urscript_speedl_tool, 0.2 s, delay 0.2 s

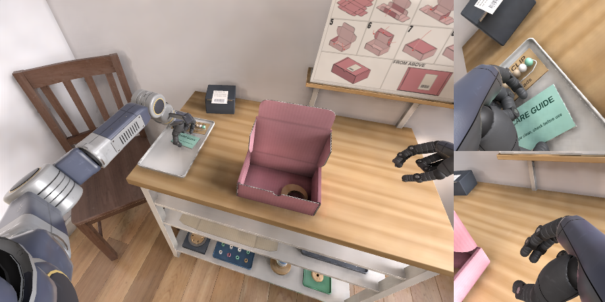R 420 405 330, -70 71 10, 14 0 99, 31, tips 15 24 125, 24 70 125, 7 70 126, -10 40 66, -21 39 60. L -150 545 591, -1 100 -3, -42 -3 -91, 41, tips 15 -8 118, 15 -84 118, 6 -43 74, -10 -40 66, -21 -39 60. Base. Head 12 46. Camera 1337, 0 72 69, 100 0 0

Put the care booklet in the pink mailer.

speedl(in_tool([0.000, 0.000, 0.000, 0.00, 0.00, 0.00]), a=5) # right
rq_move(171) # right
set_thumb([0.000, 0.000, 0.000]) # right
set_index([0.000, 0.000, 0.000]) # right
set_middle([0.000, 0.000, 0.000]) # right
set_ring([0.000, 0.000, 0.000]) # right
set_little([0.000, 0.000, 0.000]) # right
speedl(in_tool([0.000, 0.000, 0.000, 0.00, 0.00, 0.00]), a=5) # left
rq_move(163) # left
set_thumb([0.002, -0.026, -0.035]) # left
set_index([0.002, 0.033, -0.043]) # left
set_middle([0.000, 0.000, 0.000]) # left
set_ring([0.000, 0.000, 0.000]) # left
set_little([0.000, 0.000, 0.000]) # left
set_base([0.000, 0.000, 0.00])
set_head([0.00, 0.00])
